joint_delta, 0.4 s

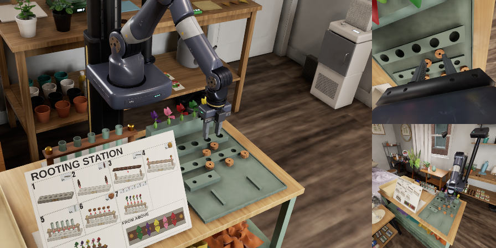R joints -13 45 82 0 53 12, 536 108 82, 1 0 -100, -1 100 0, 42. Torso joints 477. Base. Camera 1536 -715 1019, -67 47 -58, 53 85 8

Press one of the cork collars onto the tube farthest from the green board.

R483537481502479515500
